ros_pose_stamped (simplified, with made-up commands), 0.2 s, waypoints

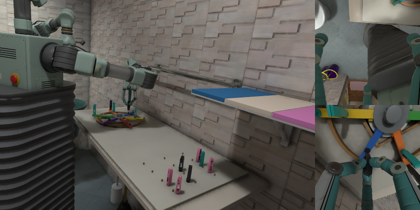R 517 -260 940, 0 -1 -100, 9 100 -1, 9, tips 0 -11 145, 11 6 146, -13 6 146. L 326 54 1166, 0 0 -100, 0 -100 0, 142, tips 0 82 147, 71 -41 147, -71 -41 147. Base. Camera -642 -867 1279, 91 33 -25, 36 -93 10
right_pose: {position: {x: 0.5172, y: -0.2598, z: 0.9403}, orientation: {x: 0.047, y: 0.999, z: -0.003, w: 0.000}}
right_gripper: {position: 0.0088}
right_thumb: {thumb_x: 0.0000, thumb_y: -0.0105, thumb_z: 0.1452}
right_index: {index_x: 0.0106, index_y: 0.0059, index_z: 0.1462}
right_middle: {middle_x: -0.0131, middle_y: 0.0065, middle_z: 0.1460}
left_pose: {position: {x: 0.3261, y: 0.0537, z: 1.1658}, orientation: {x: -1.000, y: 0.000, z: 0.001, w: 0.001}}
left_gripper: {position: 0.1421}
left_thumb: {thumb_x: 0.0000, thumb_y: 0.0820, thumb_z: 0.1466}
left_index: {index_x: 0.0711, index_y: -0.0410, index_z: 0.1465}
left_middle: {middle_x: -0.0711, middle_y: -0.0411, middle_z: 0.1465}
base: {forward: 0.0000, left: 0.0000, turn_left: 0.000}

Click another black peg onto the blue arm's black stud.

right_pose: {position: {x: 0.5171, y: -0.2600, z: 0.9401}, orientation: {x: 0.031, y: 1.000, z: -0.001, w: -0.001}}
right_gripper: {position: 0.0052}
right_thumb: {thumb_x: 0.0000, thumb_y: 0.0044, thumb_z: 0.1363}
right_index: {index_x: -0.0133, index_y: -0.0052, index_z: 0.1293}
right_middle: {middle_x: 0.0119, middle_y: -0.0047, middle_z: 0.1291}
left_pose: {position: {x: 0.3260, y: 0.0539, z: 1.1659}, orientation: {x: -1.000, y: 0.000, z: 0.001, w: 0.000}}
base: {forward: -0.0001, left: 0.0001, turn_left: 0.000}
